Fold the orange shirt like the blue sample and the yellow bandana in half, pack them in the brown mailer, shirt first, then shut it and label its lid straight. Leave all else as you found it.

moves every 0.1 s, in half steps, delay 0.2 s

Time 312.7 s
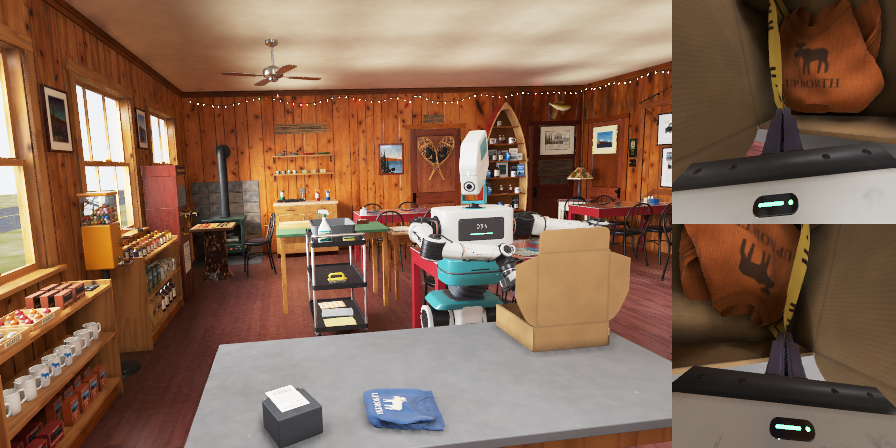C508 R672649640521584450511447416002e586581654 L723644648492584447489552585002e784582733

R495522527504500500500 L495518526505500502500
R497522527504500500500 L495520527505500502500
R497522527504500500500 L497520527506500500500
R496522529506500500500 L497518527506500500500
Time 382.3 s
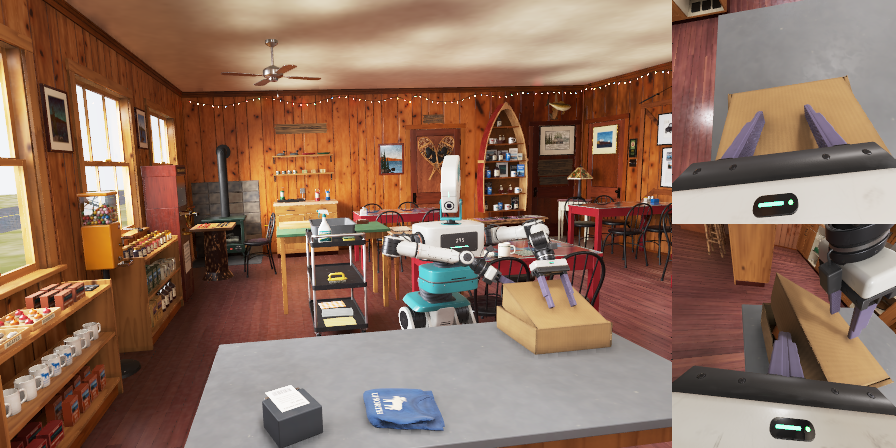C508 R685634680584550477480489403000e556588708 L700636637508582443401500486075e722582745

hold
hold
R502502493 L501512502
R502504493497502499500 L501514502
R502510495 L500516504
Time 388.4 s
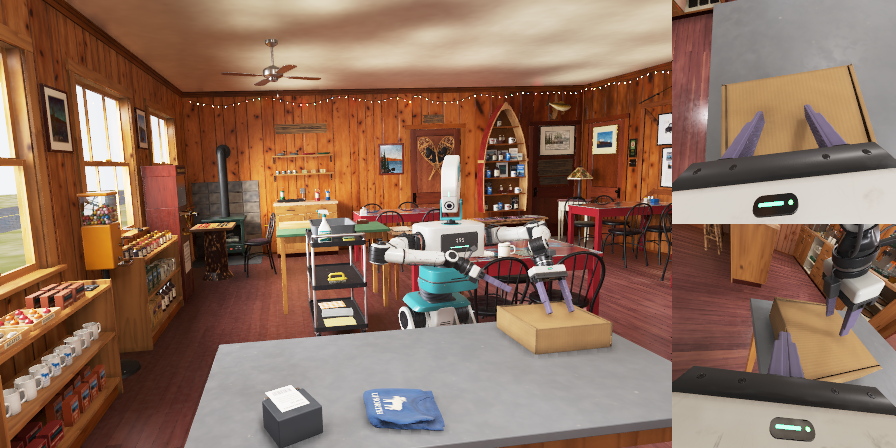C508 R674635691584546472479480404000e542596713 L700642640508583444401500486075e725584746

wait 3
R495498498504504499530 L500496504500500500496
R490496495509508495500 L499488509
R485492493512512491500 L503480514500500500496
R479492491517514487500 L502474516
R476488488520518486500 L501468521502500499496
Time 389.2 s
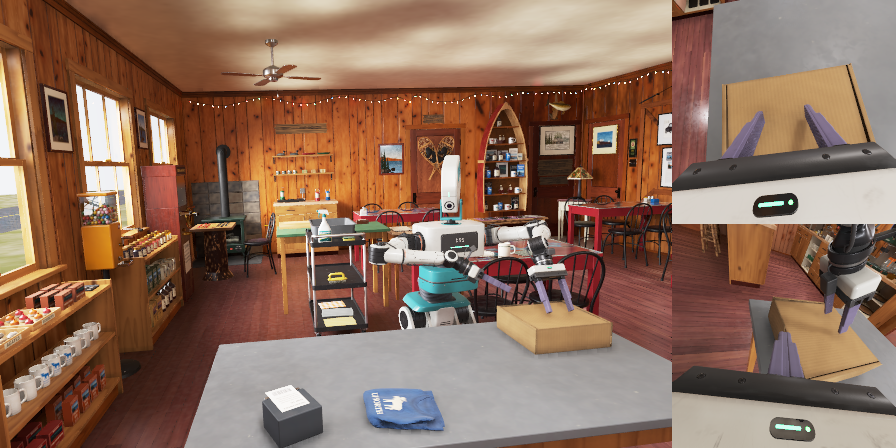C508 R673634691584545471476483404000e541597714 L700641641508583444401500486075e726583747

R473488487522520485500 L503466525
R472488487524522484500 L505464526501502502496
R471488485524522484500 L506468528501500502496
R471486485523522483500 L508472531
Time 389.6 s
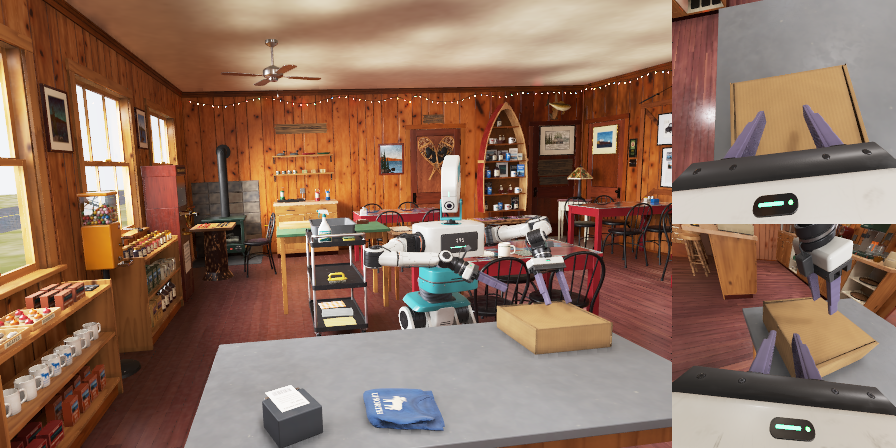C508 R668632688585541466463500407030e536601717 L701634645508583445401501486067e730578749

R469486486523522483500e476508520 L509476535502498499496
R469488486524522484500 L512480538503498501500
R471488485522522485500 L515488539503498501496
R472488487523522483500 L517492540503496501500
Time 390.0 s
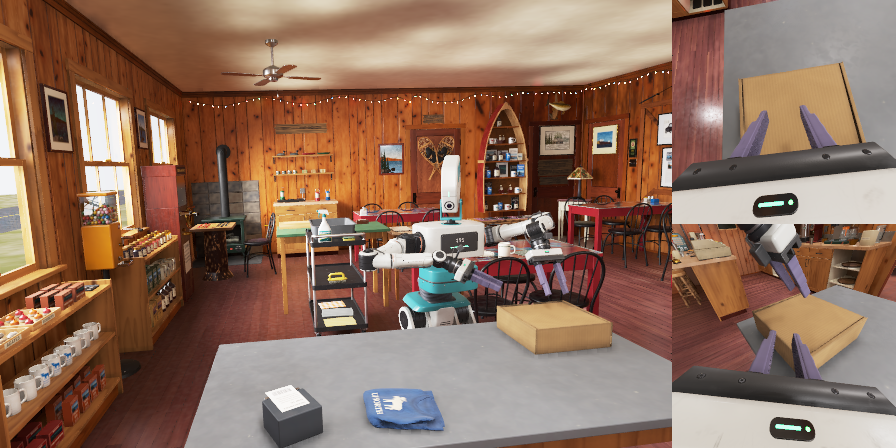C508 R661629685583537459449522417030e530605721 L702627652508583445401500486059e735574754

R471488485523522483500 L517494540504496500496
R471488485524520484500 L517494540504496500500
R471488485522520485500 L517494540503496501496
R469488486522522485500 L519494540503496501500
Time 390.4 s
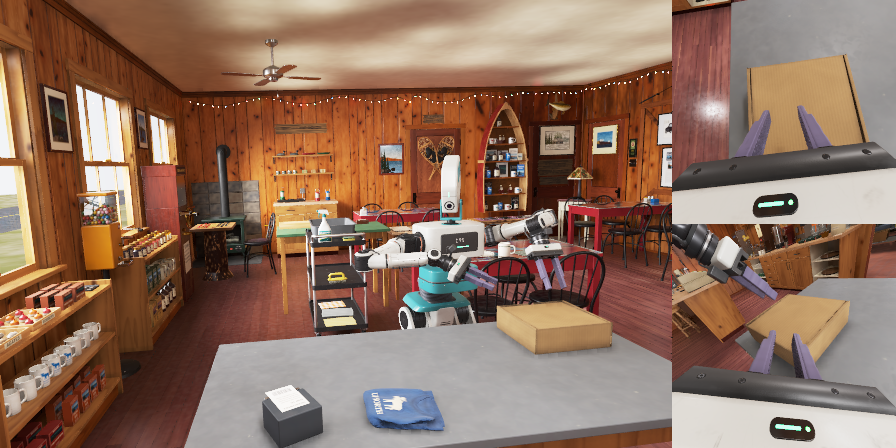C508 R654626682580535451440543432030e526607725 L706625661509584447401500484051e741572760

R470488488524522484500 L519494540504498499496
R469490486523522483500 L517494540504498500500
R469490486523522483500 L517494540503496501496
R471488485524522484500 L517494540503496501500e520488529
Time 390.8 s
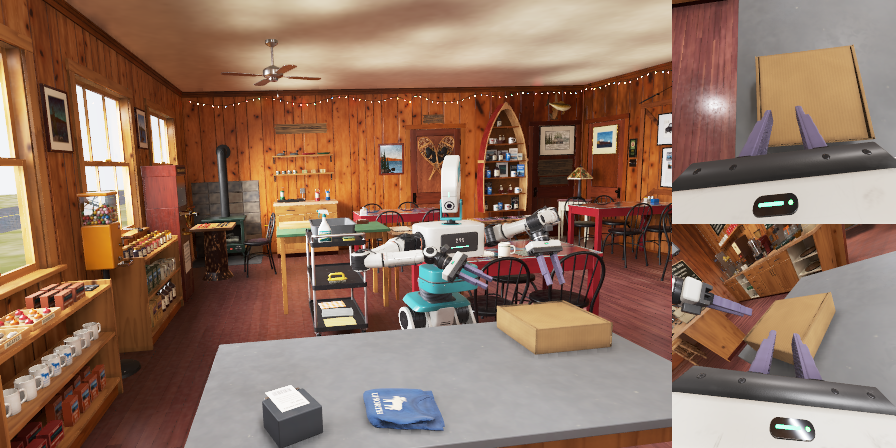C508 R648623679576535445437561452030e523607729 L710624670510585448402500481043e747570766

R470490488524522484500 L517494540504496500496
R470490488522520485500 L517494540504496500500
R469490486522522485500 L517494540502496499495
R469488486524522484500 L519494540502496499500
